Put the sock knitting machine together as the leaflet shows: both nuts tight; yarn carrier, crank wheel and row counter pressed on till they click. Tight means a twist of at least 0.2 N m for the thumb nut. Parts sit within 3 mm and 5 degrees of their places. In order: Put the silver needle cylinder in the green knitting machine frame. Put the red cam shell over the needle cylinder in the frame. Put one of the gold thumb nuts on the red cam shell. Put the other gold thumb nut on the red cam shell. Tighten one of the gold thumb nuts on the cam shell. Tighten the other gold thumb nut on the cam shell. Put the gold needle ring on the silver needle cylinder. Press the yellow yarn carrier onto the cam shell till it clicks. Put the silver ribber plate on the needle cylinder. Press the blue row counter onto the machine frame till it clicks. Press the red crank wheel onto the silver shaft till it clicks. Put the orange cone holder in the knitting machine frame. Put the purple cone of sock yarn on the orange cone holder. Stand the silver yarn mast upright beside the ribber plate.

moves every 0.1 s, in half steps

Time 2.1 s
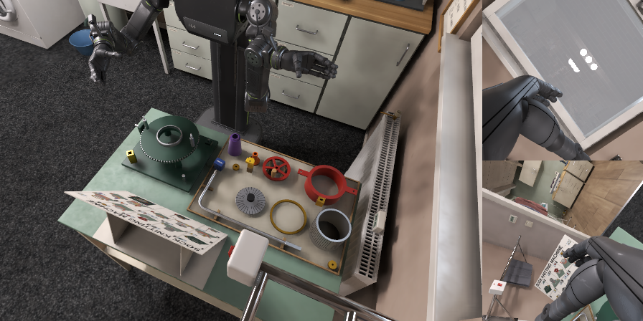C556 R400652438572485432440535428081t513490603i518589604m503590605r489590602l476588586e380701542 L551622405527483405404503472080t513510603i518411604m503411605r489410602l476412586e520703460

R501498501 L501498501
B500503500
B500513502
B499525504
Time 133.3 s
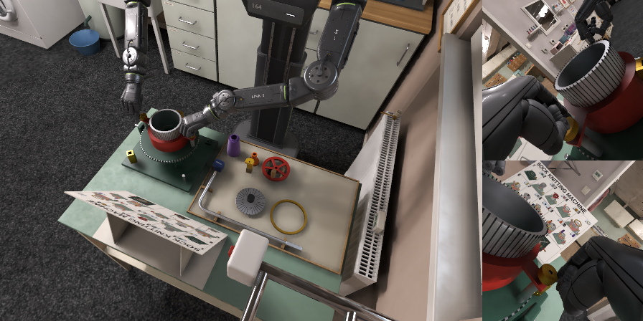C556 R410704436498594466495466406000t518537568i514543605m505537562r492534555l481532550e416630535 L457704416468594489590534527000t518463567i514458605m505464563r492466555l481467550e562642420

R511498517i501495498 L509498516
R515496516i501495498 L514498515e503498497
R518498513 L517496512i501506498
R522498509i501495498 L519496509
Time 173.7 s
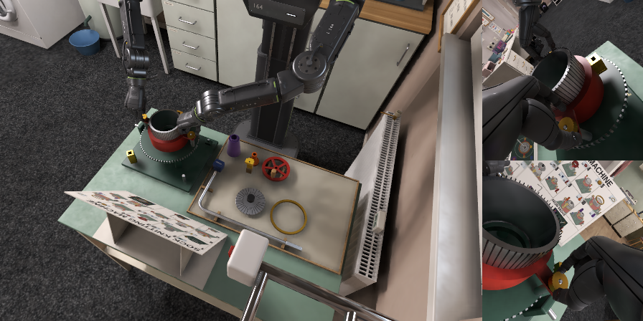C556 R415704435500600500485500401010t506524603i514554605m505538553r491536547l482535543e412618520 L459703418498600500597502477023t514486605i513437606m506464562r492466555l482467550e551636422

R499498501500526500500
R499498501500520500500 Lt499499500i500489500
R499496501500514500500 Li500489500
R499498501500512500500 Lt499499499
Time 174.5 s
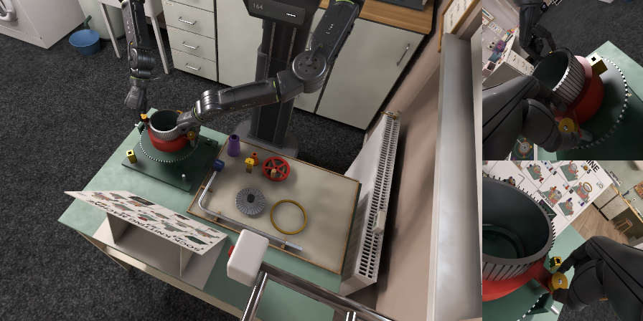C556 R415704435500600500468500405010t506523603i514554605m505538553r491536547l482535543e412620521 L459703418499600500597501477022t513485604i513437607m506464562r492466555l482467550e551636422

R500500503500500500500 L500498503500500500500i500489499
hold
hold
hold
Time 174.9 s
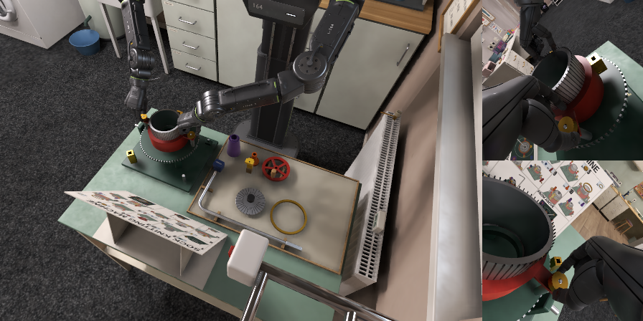C556 R415705435500600500469500405010t506524603i514554605m505538553r491536547l482535543e412620521 L459703418498600500597502477023t513485604i514435606m506464562r492466555l482467550e552637421

Li499491499
hold
R500496503
R500492503 Li498491499
R500484503
R500478503 Li498491499
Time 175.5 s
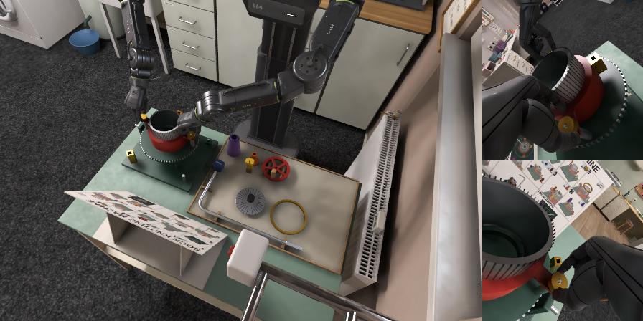C556 R415704435500600500469500405010t506524603i514555606m505538553r491536547l482535543e412620521 L459703418498600500597502477022t513485604i513437605m506464562r492466555l482467550e552637421

R500472503
R501466501
R500466500t510537481i507460476
Rt499523486i506474482
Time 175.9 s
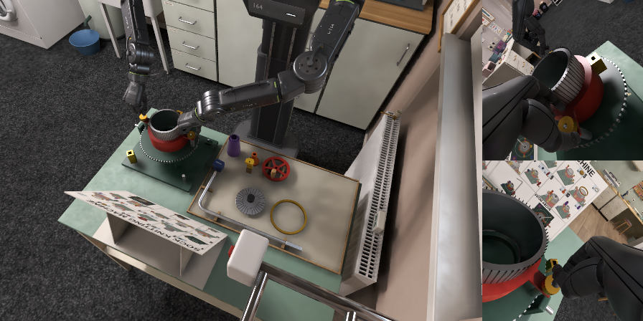C556 R415700436500600500468500405000t524547594i517530595m505538553r491536547l482535543e412618523 L460703418498600500597502477022t513485604i512436605m506464562r492466555l482467550e552637421

Rt494511495i503487492
Rt488483510i496517510m500499510r500498508l501498507 Li500491500
Rt488485510i497514509
Rt489484507i498508505
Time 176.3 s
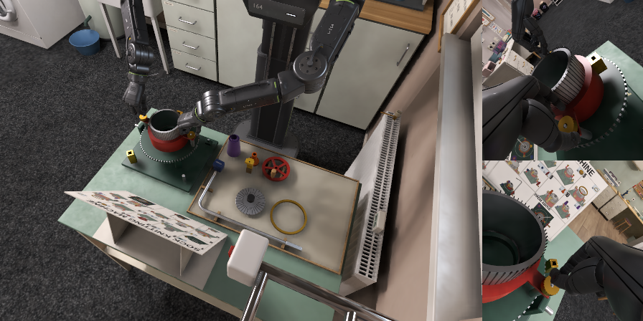C556 R415700435500600500468500405000t522541601i514541604m505536562r491534554l482533549e412618522 L460703418498600500597502477023t513485604i512436605m506464562r492466555l482467550e552637421

Rt489488505i499503502l500500502 L500498503i500492500
Rt491493503r500500501
Rt494496501
Rt498502500 Li500494500
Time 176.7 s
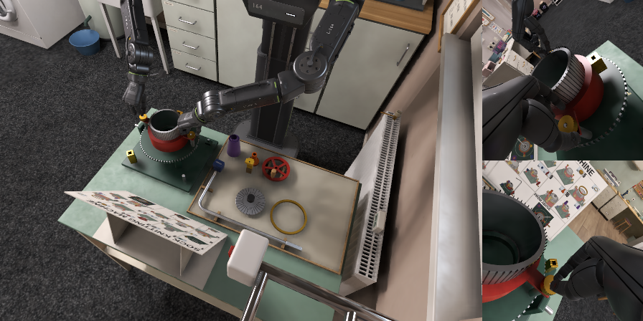C556 R415700435500600500468500405000t514532605i514543605m505537563r491534555l482533550e412618523 L460703418498600500597502477023t513485604i512434605m506464562r492466555l482467550e552637421

Rt499504500
Rt499499500i499504500 L500496503500498500500
Rt500492500i499511500 L502484496499486499500i500496499
Rt500486500i499515500 L503474489500472497500
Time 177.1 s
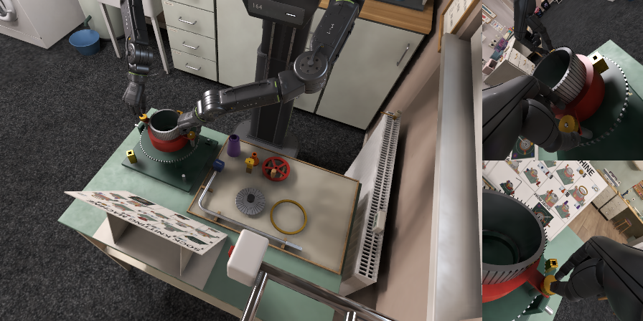C556 R415700435500600500468500405000t513531605i514547605m505537563r491534555l482533550e412618523 L460703417499600500598501479023t513485604i513434605m506464562r492466555l482467550e553636421

Rt500484500i499517500 L503474489500460497500
L505486493500456497500i499499500
L504494499499456499500i500504500
L504498502500456500500i500505500
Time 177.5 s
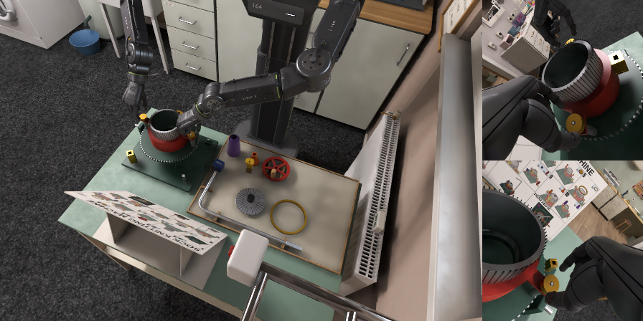C556 R415700435500600500468500405022t513515605i513563605m505537563r491534555l482533550e412618523 L460700416500600500600500506024t513485604i512433605m506464562r492466555l482467550e554632418

L503496503500456500500i500505500
L503498503500456500500e498506504
L501498501500456500500
L503498500499456501500
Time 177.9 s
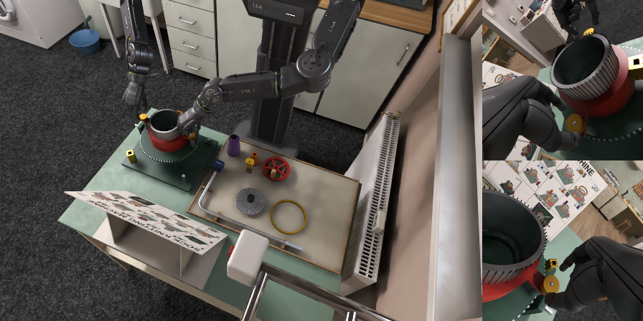C556 R415700435500600500468500405023t513515605i513564605m505537563r491534555l482533550e412618522 L460700416501600500595499532022t513485604i512437605m506464562r492466555l482467550e554633419

L501498501499456501500
L504498502499456501500
L503498503500456500500e485510514
L503498503500456500500
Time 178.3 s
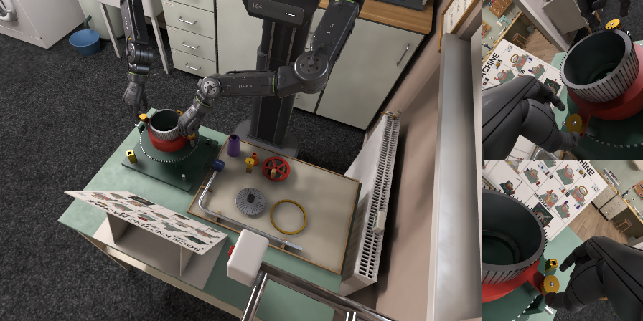C556 R415700435500600500468500405023t513515605i513564605m505537563r491534555l482533550e412618522 L460700416500600500585500553022t513485604i512437605m506464562r492466555l482467550e553636420

L501498501500456500500
L503500500499458501500
L503506503499470501500
L504512502
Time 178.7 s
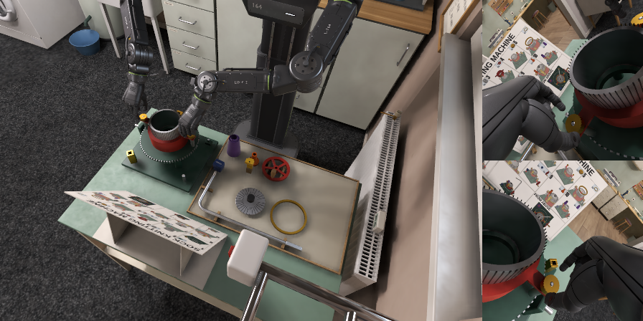C556 R415700435500600500468500405023t513515605i513564605m505537563r491534555l482533550e412618522 L460700416500600500569500573022t513485604i512437605m506464562r492466555l482467550e551638423

L504516502e497522514
L503518500e498524515
L503518503e497522514
L501514501e495512510
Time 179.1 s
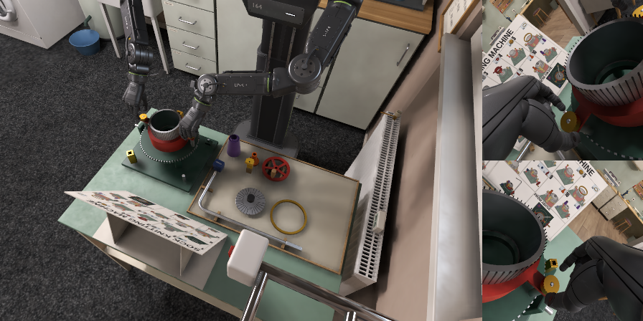C556 R415700435500600500468500405023t513515605i513564605m505537563r491534555l482533550e412618522 L460704416500600500568500573022t513485604i512437605m506464562r492466555l482467550e550641425

L503508503e497506506
Le497502503
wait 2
Lt500498500i500502500
Lt500496500i500504500
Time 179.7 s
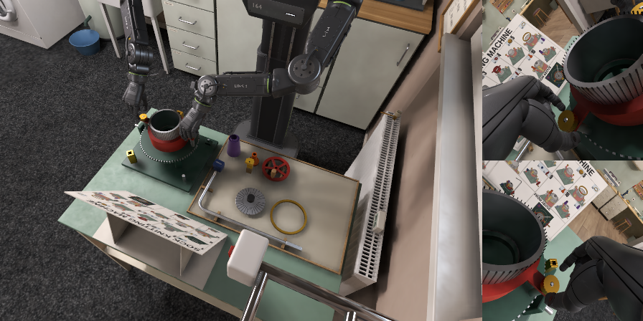C556 R415700435500600500468500405023t513515605i513564605m505537563r491534555l482533550e412618522 L460704416500600500568500573022t513485604i512437605m506464562r492466555l482467550e550642426

hold
Lt500496500i500504500
Lt500496500i500504500
hold
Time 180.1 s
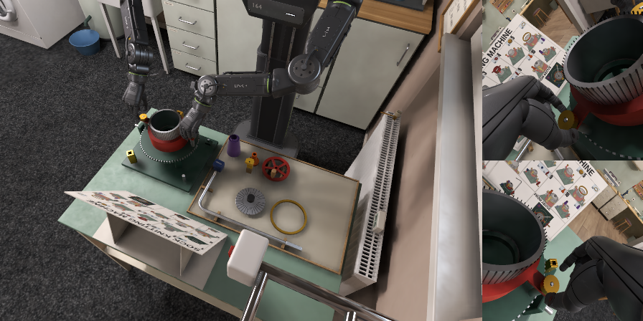C556 R415700435500600500468500405023t513515605i513564605m505537563r491534555l482533550e412618522 L460704416500600500568500573015t513480604i512442605m506464562r492466555l482467550e550642426

Lt500496500i500504500
Lt500501500
Li500504500
Lt501486496i502512496m500500499l500500499
Lt503470489i505526489m500500498r500500498l500500498
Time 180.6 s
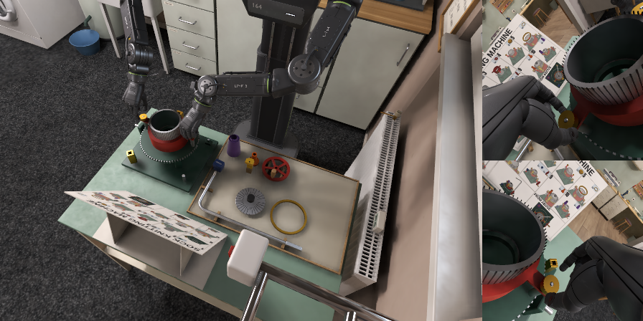C556 R415700435500600500468500405023t513515605i513564605m505537563r491534555l482533550e412618522 L460704416500600500568500573011t513478604i513446605m506464561r492466555l482467550e550642426

Lt505461481i507535480m500500497
Li507534481r500500498l501500498
Li507535480m500500497r500500498l501500498
Lr500500498
Lm500500497r500500498l500500498
hold
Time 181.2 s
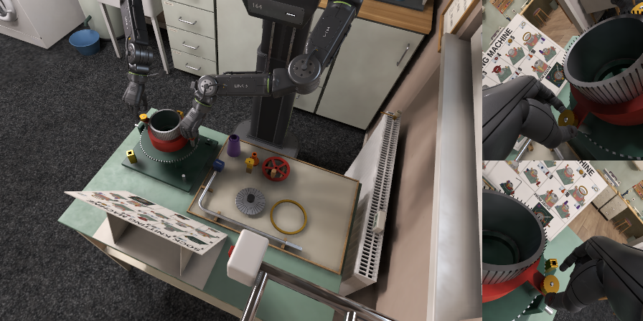C556 R415700435500600500468500405023t513515605i513564605m505537563r491534555l482533550e412618522 L460704416500600500568500573009t513477604i513446605m506463556r492466551l483467546e550642426

Lm500500497r500500498l500500498
hold
hold
L501498501500510500500m500499499r500499498l500499499
L501498501500518500500
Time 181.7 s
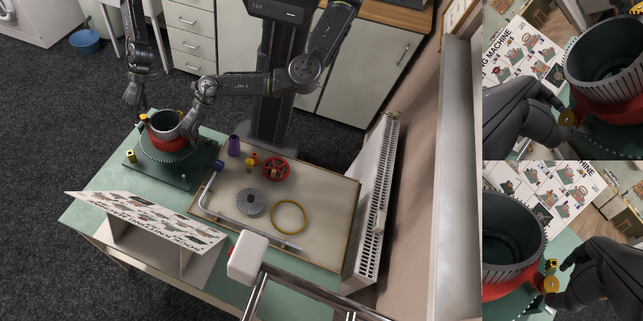C556 R415700435500600500468500405023t513515605i513564605m505537563r491534555l482533550e412618522 L460704416500600500569500572009t513477604i513446605m506463554r492466549l482467544e551642426

L501498501500524500500
L501498501500526500500
L501498501500526500500
L501498501500528500500m500500499r499499499l500499499
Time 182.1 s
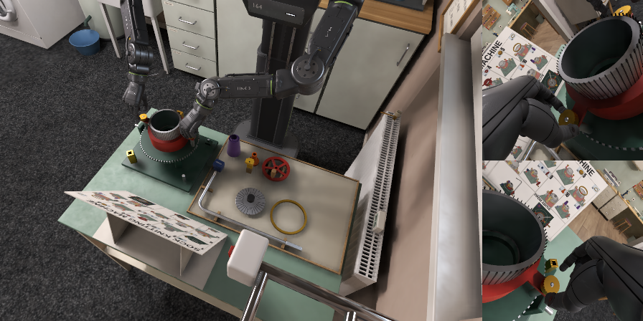C556 R415700435500600500468500405023t513515605i513564605m505537563r491534555l482533550e412618522 L460704416500600500580500560010t516477604i513446605m506463553r492465548l482466544e552641424

L501498501500528500500
L500498503501528501500
L500498503501528501500t499463481
L500498503501528501500
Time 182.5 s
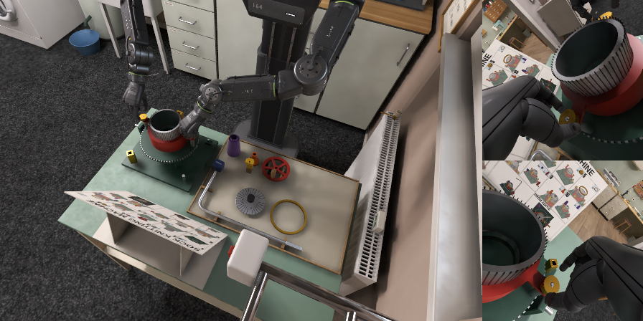C556 R415700435500600500468500405023t513515605i513564605m505537563r491534555l482533550e412618522 L460704415500600500588500547009t519476604i513446605m506463552r491464547l482465543e554640422

L500498503500528500500
L498498504500526500500t496463481
L498498504500522500500
L500498506500516500500
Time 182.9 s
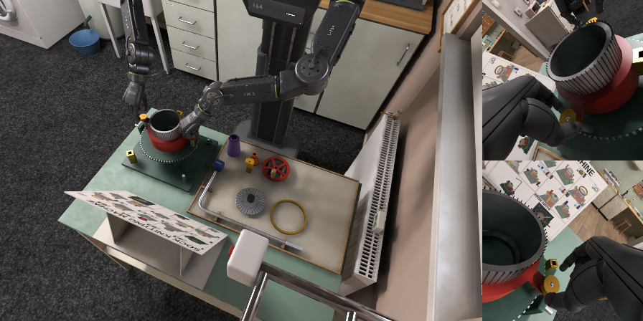C556 R415700435500600500468500405023t513515605i513564605m505537563r491534555l482533550e412618522 L460704415500600500594500535009t521476604i513446605m506463552r491464547l482465543e554638421

L501498501500498500500t493464481i507535479
hold
hold
hold
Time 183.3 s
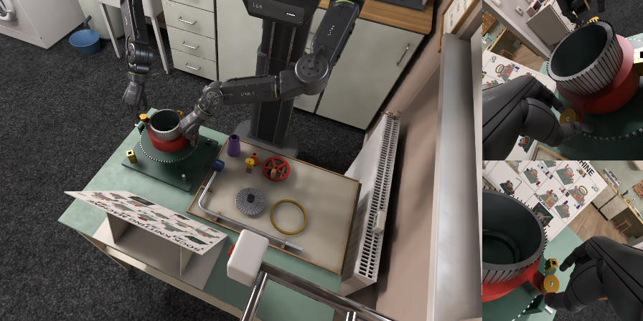C556 R415700435500600500468500405023t513515605i513564605m505537563r491534555l482533550e412618523 L460704415501600500593500537009t520476604i513446605m506463552r491464547l482465543e554638421

Lt492463481i507536479
L503498500500500500500
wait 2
Lt491463480i507536478
Rt500499500i500501500 Lt494467484i506532483
Rt500494500i500506500 Lt495486496i503515495
Ri500506500 Lt500501500i500499500
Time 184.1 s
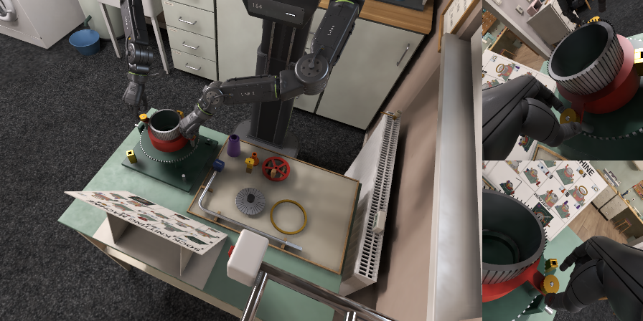C556 R415700435500600500468500405024t512514605i513564605m505537563r491534555l482533550e412618522 L460704415501600500593500538009t520476604i513446605m506463552r491464547l482465543e554639421

Rt500495500
Lt499501500i500498500
Lt499501500i500498500
Lt498504500i500496500
Lt495508500i500492501m500501505r500502502l500501503
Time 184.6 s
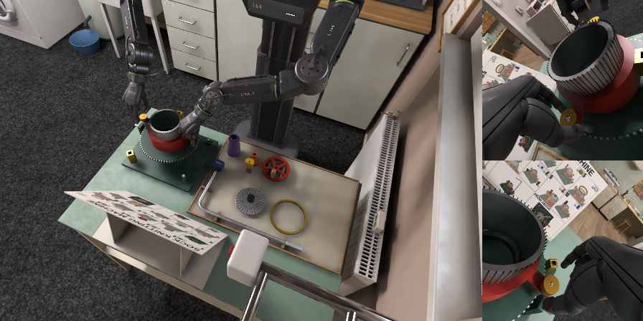C556 R415700435500600500468500405032t512509605i512570605m505537563r491534555l482533550e412618522 L460704415501600500593499537015t521480604i512442605m506463552r491464547l482465543e554638421

Lt493507500i500494501m500501507r500501505
Lt494503500i500497500m499501507r500501504l501501505
Lm499500505
Lr500500502l500500502
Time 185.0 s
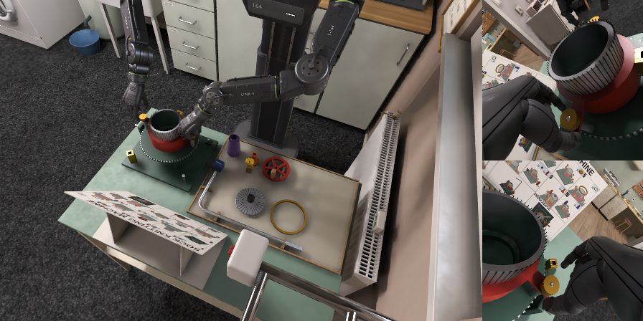C556 R415700435500600500468500405032t512509605i512570605m505537563r491534555l482533550e412618522 L460704415501600500593499537023t514486604i512437605m505464560r491466552l482467547e554638421

Lt499499500l500500501
Lm500500501r500500502l500500501
hold
R504480502 L503480503r500500502l500500501
R504458502 L503458503
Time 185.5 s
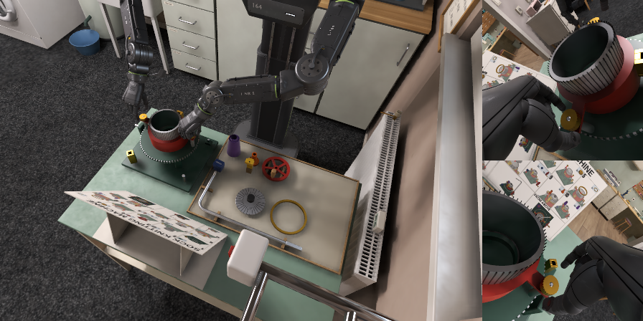C556 R415698435500600500468500405032t512509605i512570605m505537563r491534555l482533550e412618523 L460703415501600500593499537022t513485604i513436605m505464562r491466555l482467549e555638421

R503438500 L503438503
R504430502 L503432503
R504446502 L503446500l501501500
R503470503
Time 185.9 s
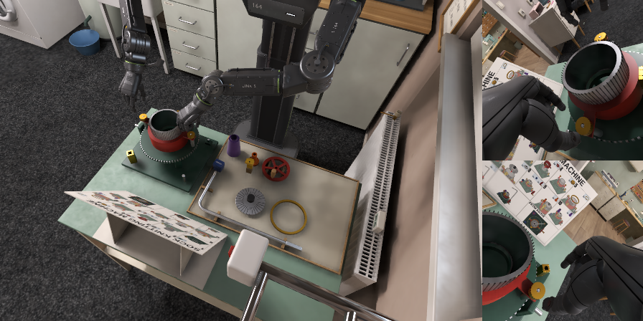C556 R415688435500600500468500405032t512509605i512570605m505537563r491534555l482533550e411614526 L460693415500600500593500537022t513485604i513436605m505464562r491466555l482467550e556634418

hold
hold
L503498503
L503498503
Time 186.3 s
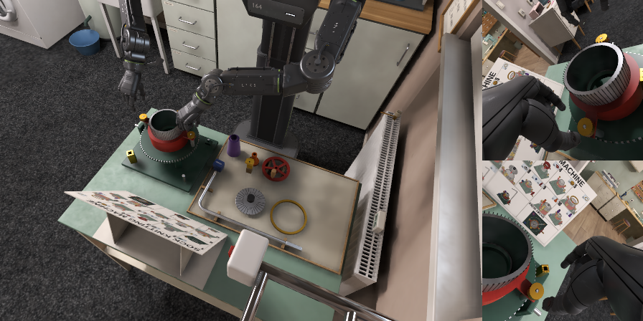C556 R415688435500600500468500405032t512509605i512570605m505537563r491534555l482533550e411614526 L460692415501600500593499537022t513485604i513436605m505464562r491466555l482467550e556633418

hold
hold
Rt502501500i500502500
Rt521512500i501510499m499500510r500500502
Rt541531491i504528493m498515533r500502521l500500510
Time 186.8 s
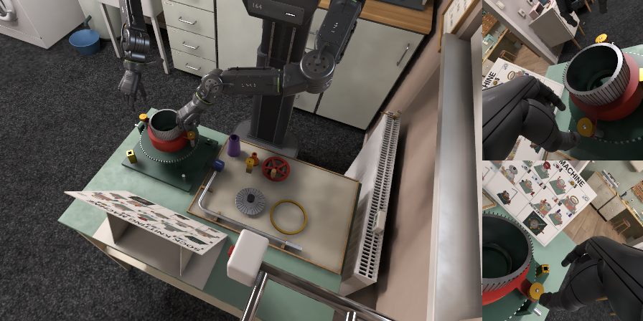C556 R415688435500600500468500405029t525514605i513576605m505536569r492534557l482533550e411614526 L460692415501600500593499537022t513485604i513436605m505464562r491466555l482467550e556633418

Rt543550476i506539484m498557540r496531544l495512530
Rt522559464i507536480m499583516r494575532l487545535
Rt496550466i506520487m500575488r493580506l483564514
Rt487530479i504508493r498553486l488554493
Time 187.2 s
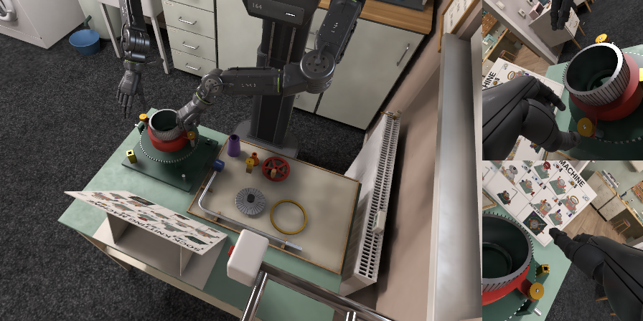C556 R415688435500600500468500405028t557579568i521617586m503622592r485608593l467584585e411614526 L460692415501600500593499537022t513485604i513436605m505464562r491466555l482467550e556633418

Rt493511492m500510492l495522490
Rt497498502i496487511m500490508r501500500l498506495
Rt495486509i492461522m499451518r502472513l500491505
Rt486474511i493435519m501420496r504432503l507461509
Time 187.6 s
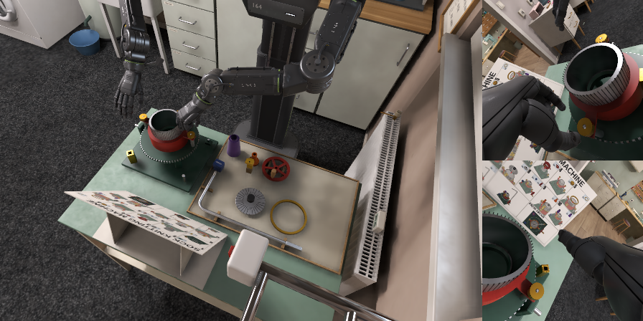C556 R415688435500600500468500405014t549580569i517603597m503609600r486608593l465595578e411614526 L460692415501600500593499537022t513485604i513436605m505464562r491466555l482467550e556633418

Rt476465503i498438508m502428467r505426473l515439488
Rt475467495i500462498m502461461r505451455l514449467
Rt482477493m501490477l511478467
Rt491489496i500494498m500498494l504497483
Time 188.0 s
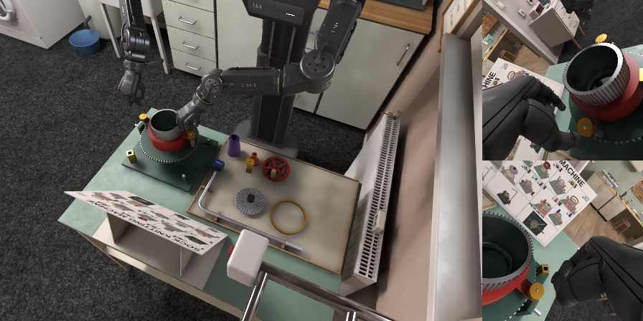C556 R415688435500600500468500405000t523539570i514541605m505537566r492534557l481533554e411614526 L460692415501600500593499537022t513485604i513436605m505464562r491466555l482467550e556633418

Ri500500501m500499495l500500494
Rt498499499 Li500499500
Rt499499499i500499500l500500499 Lt500505501i500494501
Rt498499499 Lt500513501i500485501
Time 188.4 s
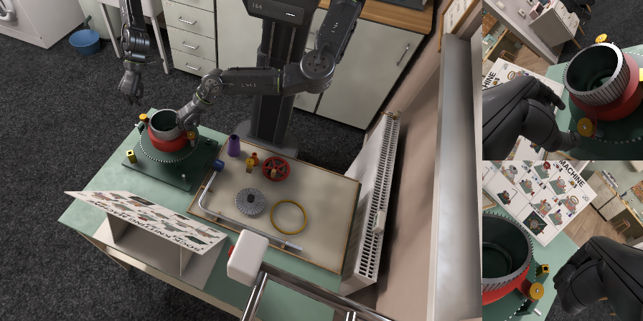C556 R415688435500600500468500405000t519537568i514541605m505536562r492534556l481533550e411614526 L460692415501600500593499537024t513486605i513434605m505464562r491466555l482467550e556633418

Lt500520499i500479499
Lt500520498i500482498
hold
Ri500501500
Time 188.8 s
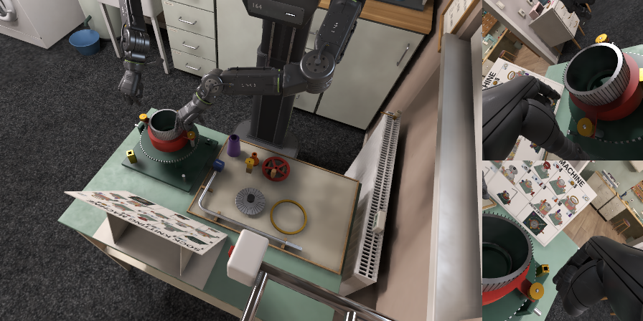C556 R415688435500600500468500405000t518537567i515540604m505536562r492534556l481533550e411614526 L460692415501600500593499537059t512509604i512412604m505464562r491466555l482467550e556633418

hold
hold
hold
R503472500 L530504488t500496501i500505501
R503446500 L558510474500496500500t500492500i500510496e550500481
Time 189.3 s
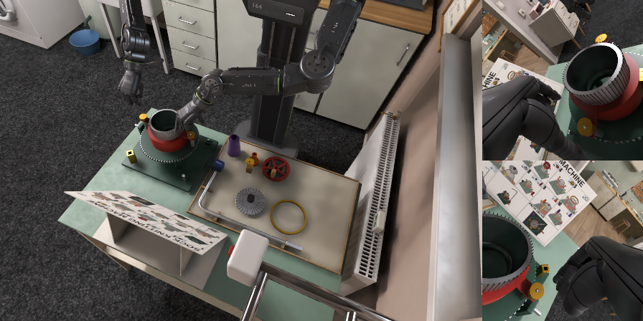C556 R415687435500600500468500405000t518537567i515541604m505536562r492534556l481533550e411614527 L461693415501600500593499537057t512509604i512414605m505464562r491466555l482467550e557633418

R503426500 L589520458500490500500t500489496i500512491e577504475
R504424502 L605528452500486500500t500488490i500509488e591508478
R504430502 L614534449500484500500t500488487i501509489e597512484
R503442500 L615538448500482500500t500489490i501510494e598514491
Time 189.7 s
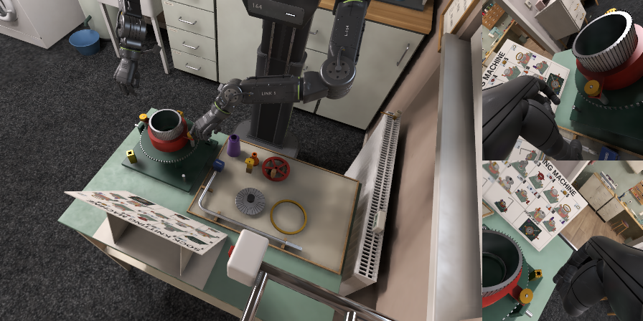C556 R415675435500600500468500405000t518537567i515541604m505536562r492534556l481533550e411610530 L477697407500600500590500543034t513494596i513430594m505464562r491466555l482467550e572635414

R501462501 L614542447500482500500t501489495i501510498e595514497
L614544447500482500500t501490498i500505499e591512501
L612546448500482500500t501496500i501505500e587510506
L614546447500480500500i500505500e583508510
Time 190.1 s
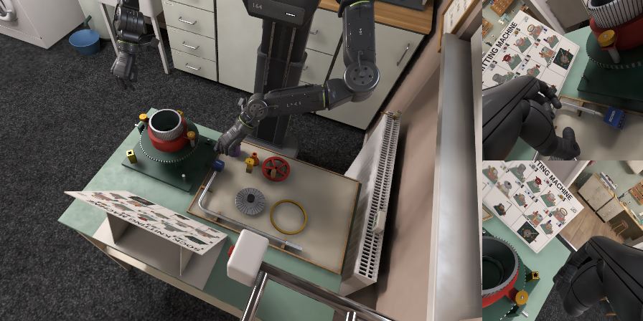C556 R415670435500600500468500405000t518537567i515541604m505536562r492534556l481533550e411609531 L496704397500600500585500553018t514482590i514439591m505464562r491466555l482467550e588637413

L612546448500480500500
L612546448500482500500t500498500i500502500
L611548449500482500500t500496500
L612548448500482500500t500498500i500501500
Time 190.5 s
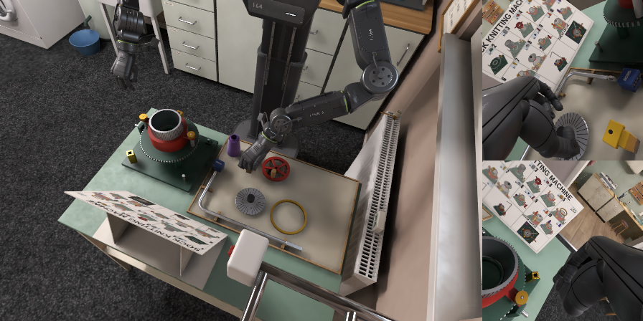C556 R415670435500600500468500405000t518537567i515541604m505536562r492534556l481533550e411609531 L515713388500600500578500562015t514481591i514443592m505464562r491466555l482467550e602638416

L612550448500482500500t500496498i501505498
L611552449500482500500t500499500i500500499e547500516
L611552449500482500500t500499500i500499500
L608552449500482500500
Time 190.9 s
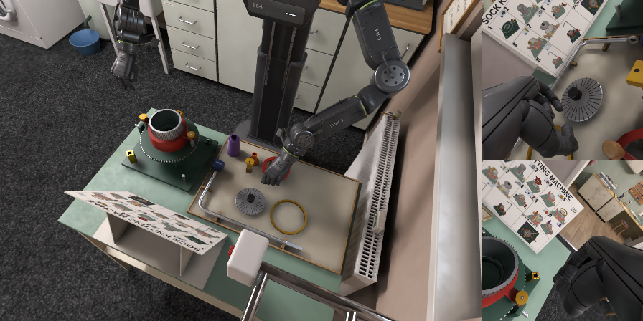C556 R415670435500600500468500405000t518537567i515541604m505536562r492534556l481533550e411609531 L534722379499600500571500570012t514478590i515444591m505464562r491466555l482467550e611639419

L607554451500482500500
L601556453499484499500
L591556457499486499500
L576554465499490499500
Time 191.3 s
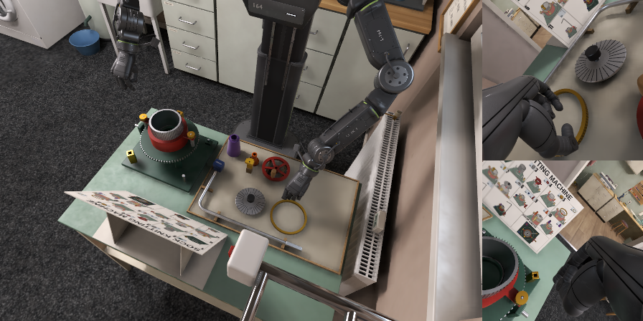C556 R415670435500600500468500405000t518537567i515541604m505536562r492534556l481533550e411609531 L550730371500600500565500576012t514478590i514443591m505464562r491466555l482467550e614641422

L556552475
L536548483
L519534494500498500500
hold
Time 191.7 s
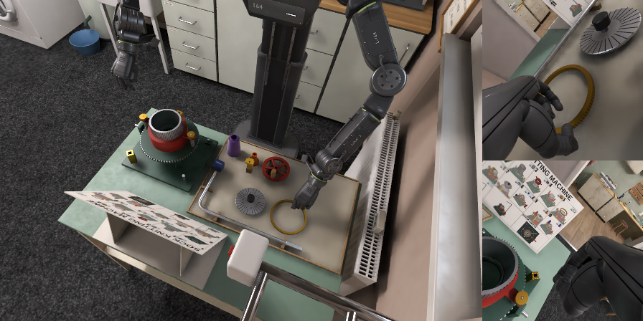C556 R415670435500600500468500405000t518537567i515541604m505536562r492534556l481533550e411609531 L559739367500600500562500578012t514478590i514443591m505464562r491466555l482467550e611643422

L501504501
hold
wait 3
L500498503
L498498504
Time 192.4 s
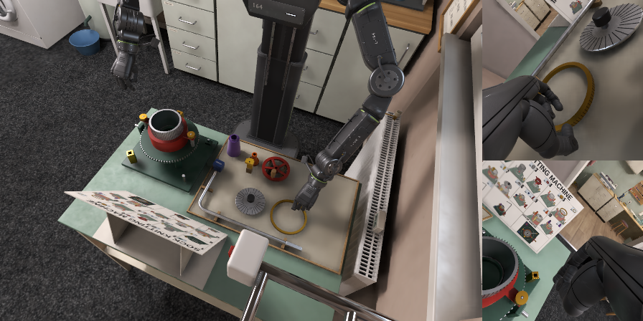C556 R415670435500600500468500405000t518537567i515541604m505536562r492534556l481533550e411609531 L559741367500600500562500579012t514478590i514443591m505464562r491466555l482467550e611644422

R500498503
hold
hold
hold
